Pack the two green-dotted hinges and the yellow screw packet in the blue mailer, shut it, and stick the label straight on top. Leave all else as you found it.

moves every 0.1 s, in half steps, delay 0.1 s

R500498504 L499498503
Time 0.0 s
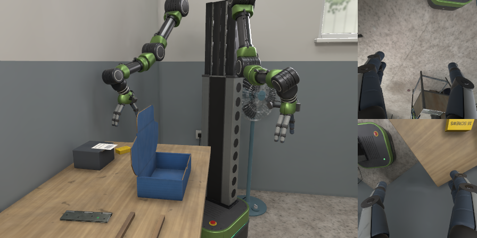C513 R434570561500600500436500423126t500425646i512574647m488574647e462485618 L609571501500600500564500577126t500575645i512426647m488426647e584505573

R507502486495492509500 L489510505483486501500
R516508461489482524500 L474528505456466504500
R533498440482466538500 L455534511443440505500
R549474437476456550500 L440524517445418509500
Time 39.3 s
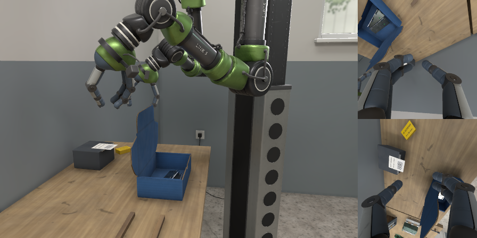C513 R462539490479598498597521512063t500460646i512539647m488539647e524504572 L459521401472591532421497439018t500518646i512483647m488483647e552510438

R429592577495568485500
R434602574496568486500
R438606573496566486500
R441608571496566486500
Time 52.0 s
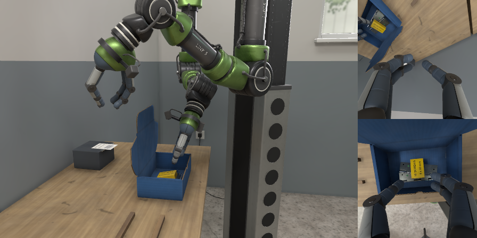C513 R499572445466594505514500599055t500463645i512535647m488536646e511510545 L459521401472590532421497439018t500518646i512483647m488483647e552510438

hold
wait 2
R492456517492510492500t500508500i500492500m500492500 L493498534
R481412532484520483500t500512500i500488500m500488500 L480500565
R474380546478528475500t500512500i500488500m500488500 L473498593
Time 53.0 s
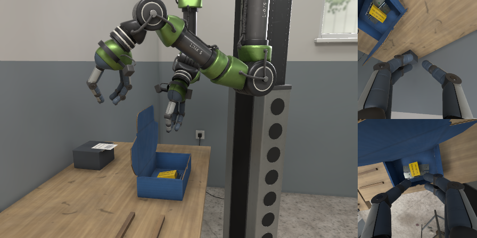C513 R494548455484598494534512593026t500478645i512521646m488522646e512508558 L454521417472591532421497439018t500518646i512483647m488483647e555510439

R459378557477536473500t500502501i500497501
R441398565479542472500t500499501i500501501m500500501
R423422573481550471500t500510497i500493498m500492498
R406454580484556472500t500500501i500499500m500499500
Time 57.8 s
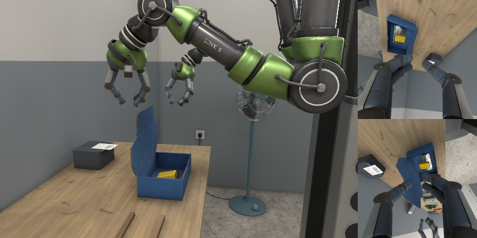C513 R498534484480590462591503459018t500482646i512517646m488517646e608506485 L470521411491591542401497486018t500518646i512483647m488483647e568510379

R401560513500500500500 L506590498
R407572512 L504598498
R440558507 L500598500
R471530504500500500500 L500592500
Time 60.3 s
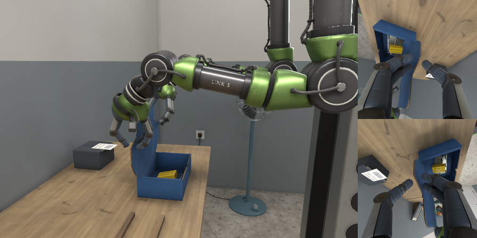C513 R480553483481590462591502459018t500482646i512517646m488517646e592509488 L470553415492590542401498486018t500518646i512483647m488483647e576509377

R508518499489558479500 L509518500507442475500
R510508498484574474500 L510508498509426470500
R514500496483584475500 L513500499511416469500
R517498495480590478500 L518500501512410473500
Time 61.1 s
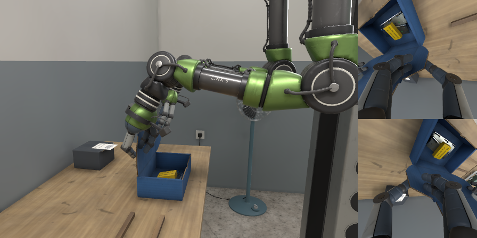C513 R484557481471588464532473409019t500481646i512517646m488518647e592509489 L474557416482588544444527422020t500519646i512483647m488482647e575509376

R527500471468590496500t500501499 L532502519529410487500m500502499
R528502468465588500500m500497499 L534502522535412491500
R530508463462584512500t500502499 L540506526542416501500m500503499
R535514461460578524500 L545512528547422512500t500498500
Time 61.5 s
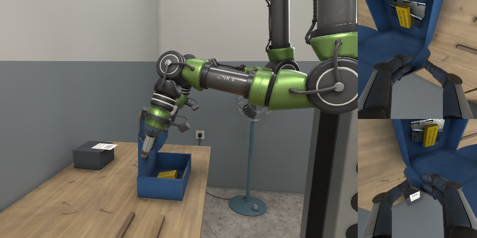C513 R488557476452582469477454414020t500481645i512517646m488518647e597509492 L480557419463582544498546411020t500519645i512483647m488481647e580509372

R542524462463564540500i500499500m500497499 L552522523547436528500m500503499
R547530469469548550500t500505498i500496499m500495498 L554530518544452540500t500498500m500503499
R547536477480528554500t500506498m500495498 L550536509533472547500t500498500
R542538486491512554500t500504499 L545538502523488549500m500503499
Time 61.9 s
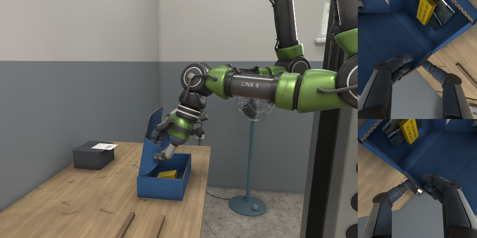C513 R493560470429566476462435434017t500483645i512516646m488517646e608506497 L486560423438566544518566427018t500518645i512483647m488482647e589506364

R536542493499502553500 L538542497515496550500
R531544495503498553500t500502500m500495499 L533546495511500550500m500504499
R529548496505498552500t500501500m500496499 L529548496509502551500
R524546496505496548500t500499500i500501500 L525548498504504550500
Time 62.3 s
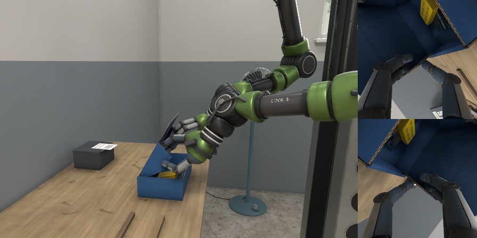C513 R499566469411540479481424437014t500485644i512513645m488517646e616501508 L492566423420540545501576435018t500517645i512483647m488482647e593501351

R515534495504496535500m500497499 L516534497483512547500t500501500m500505498
Rt500499501i500502501 L507518497457516542500
R501506497499500507500 L505502496439518540500m500505498
Rt500502500i500499500m500496499 L507492495432518538500
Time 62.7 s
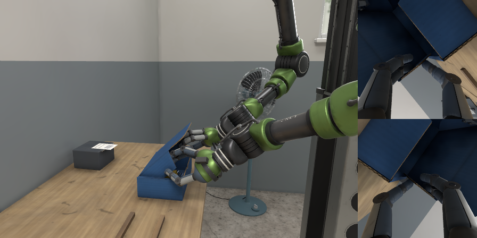C513 R502572468405520478499424435015t500483644i512514646m488517646e613501513 L495572422415521548477568430017t500518646i512483647m488484646e587502347

Rt500501500i500499500m500497500 L515480494440514533500m500499501
Ri500500499 L525470493452510525500m500497502
Rt500499500i500501500m500498500 L540460491470506517500
L544456492
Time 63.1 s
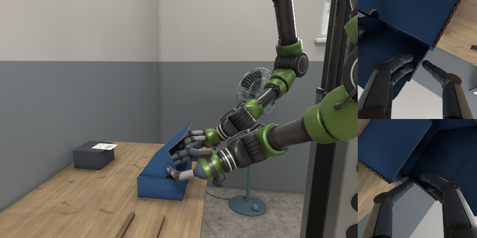C513 R502572468404519478499424435015t500484645i512514646m488517647e612501513 L498570421415521548460534415017t500518646i512483647m488485646e581502345

L534466494m500499500
Rt500499500i500502500 L518480497
Rm500499499
hold
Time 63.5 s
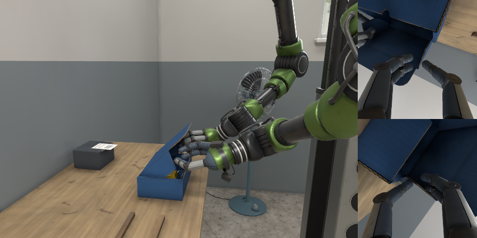C513 R502572468404519478499424435016t500483645i512515646m488517647e613501513 L504564420415521548458527414018t500518646i512483647m488484647e575500338

Rt500501500i500499500m500498499
Rt500502500m500497499
hold
Rm500496499
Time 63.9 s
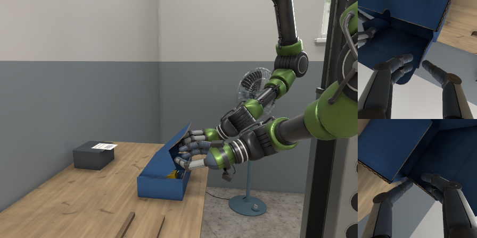C513 R502572468404520478499424435017t500483645i512516646m488517646e613501513 L504564420415521548458527414018t500518646i512483647m488483647e575500338

L498502501
Rm500497499
hold
Rt500499500
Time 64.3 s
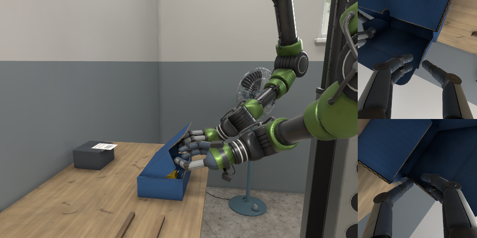C513 R502572468404520478499424435016t500483645i512515646m488517646e612501513 L504564420415521548458527414018t500518646i512483647m488483647e575500338

Ri500501501m500498500
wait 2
L523468499487498471500t500495500i500506500m500505500
L547438497477496442500
Rm500499499 L555404500470496417500t500495500i500506500m500505500
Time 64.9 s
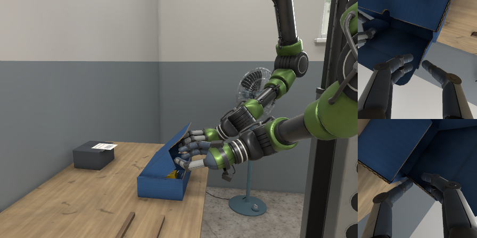C513 R502572468404519478499424435017t500482645i512516647m488517647e612501513 L504563420415524547459527413016t500517646i512484647m488484647e575499337

L544392507472498410500t500495500i500506500m500506500
L513392514480502413500t500495500i500506500m500505500
L479400518489506424500t500495500i500506500m500506500
Rm500498500 L449422522499510433500t500495500m500505500
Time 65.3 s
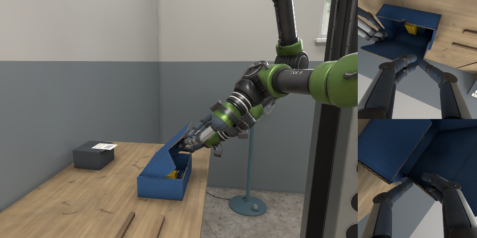C513 R502572468404519478499424435017t500482645i512516647m488517646e613501513 L512548420437568538475528407002t500511646i512491647m488491647e583497336

Rt500501500 L419456529508516438500t500495498i500505498m500505498
L402494536514520442500t500486493i500512494m500511495
L396530541518522446500t500479487i500518490m500517491
Rt500499500 L402558545518520451500t500481489i500516492
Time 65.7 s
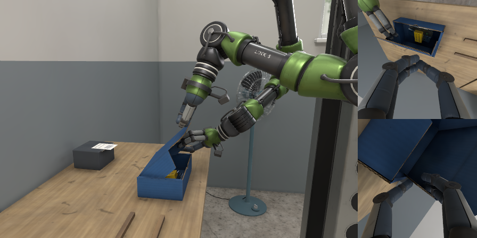C513 R502572468404519478499424435017t500482645i512516647m488517647e612501513 L502540425470585543481539410000t500505644i512497646m488496646e585506363

Rt500499500m500498499 L418580547518518455500t500488494i500510495m500510495
L440586543515514463500t500496498i500504498m500504498
L474568526t500502501i500499500m500499500
R502498499507498501500t500501500 L502544510t500502501m500499501
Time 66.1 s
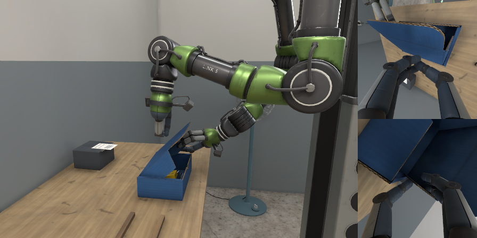C513 R502572468404520478499424435018t500482645i512516647m488517647e612501513 L487551433500585553484553417000t500503643i512498645m488498645e566510379

R501498502532492504500i500499499m500497499 L517526499
R502496504557488506500 L518518497i500501500
R504494505576484509500
R508488503575484513500t500501500m500499500
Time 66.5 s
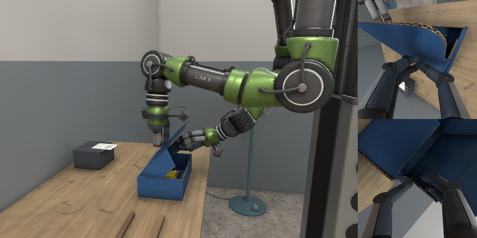C513 R502572469405522478503434425016t500482645i512515646m488516646e611501514 L488558435504584555485555418000t500505644i512496646m488496646e565510380

R520476500564486512500t500500501i500502501m500502501
R532462497546490511500
R546452495527494506500t500499500
R553450501
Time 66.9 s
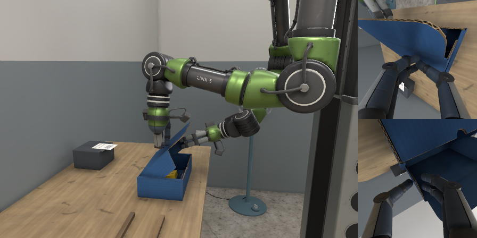C513 R505568469405525479513470406017t500482646i512517647m488516647e606501521 L488558434504584555485555418000t500505644i512496646m488496646e566510379

R552460525
R548480536491504500500
R536510508465516494500
R524536465437530486500
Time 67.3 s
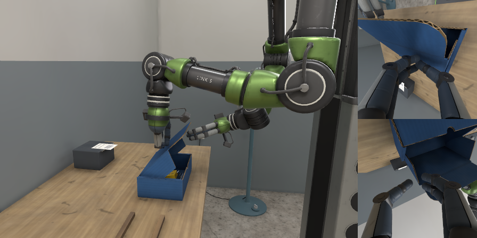C513 R513563472405525479514472405018t500482645i512517647m488516647e604497530 L488558435503584555485555418000t500505644i512496646m488496646e566510379

R514550431422540481500 L502500499
R508554414417548479500
R505554406417552479500
R505552402419554479500
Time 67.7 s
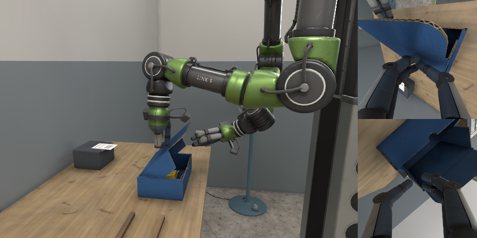C513 R516570465404526488492437423018t500482645i512517647m488516647e596501526 L489558435503584555485554417000t500505644i512497646m488496646e566510379

R505550402419556479500 Lt500499500
R506550399419556479500
R506550399421558478500 Lm500501499
R506544408430552478500
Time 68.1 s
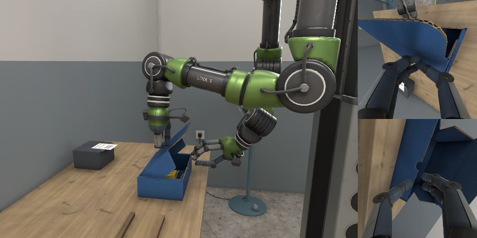C513 R517579448407535505465412467018t500482645i512517647m488516647e590506513 L489558435503584555485555418000t500505644i512496646m488496646e566510379

R506530439452536486500
R504514470
hold
R502500499497500499500
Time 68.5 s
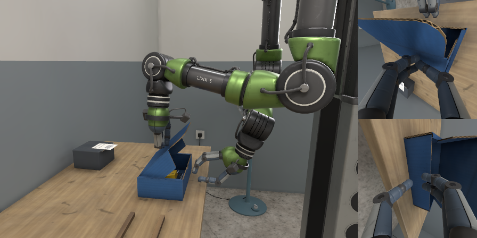C513 R517585437412546514454411506018t500482645i512517647m488516647e587509504 L488558434503584555485555418000t500504644i512496646m488496646e566510379

hold
hold
hold
hold
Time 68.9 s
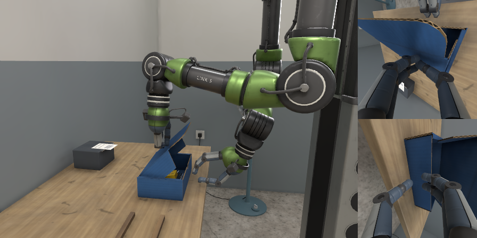C513 R517585437413547513454412507018t500482645i512517647m488516647e587509504 L488558434503584555485555418000t500504644i512496646m488496646e566510379

L504500500
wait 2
R490498502t500504500i500496500m500496500
R477498503i500495500
R471498504t500504500m500496500 L506500499
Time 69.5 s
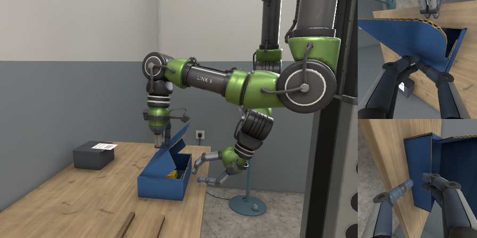C513 R516585437413547513454412507015t500483645i512515647m488515647e587509504 L489558435503584555485555418000t500504644i512496646m488496646e566510379

R474498505t500504498i500496498m500496498 L506504499498500501500
R484500503t500502500i500499500m500499500 L511512500495500504500
Rt500503499i500497499m500497499 L514522498493500509500
Rt500506498i500495498m500495498 L519530498492500512500
